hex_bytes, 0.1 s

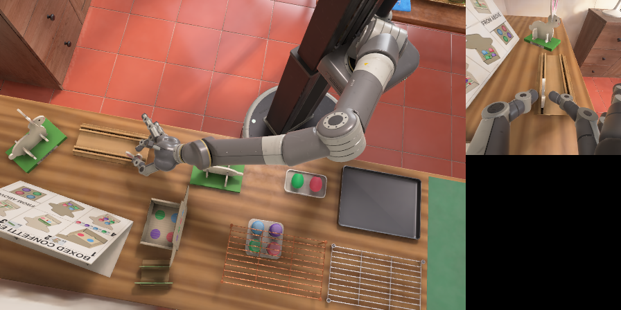R -241 1218 367, -81 57 15, 18 0 98, 19, tips 0 -22 176, 30 125 157, 0 20 178, -30 122 159. Base. Camera 1315, 6 96 29, 100 -6 0

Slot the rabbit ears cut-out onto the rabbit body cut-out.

7B47FF83A800800800DEC800800800800800800800800800800800800800800800
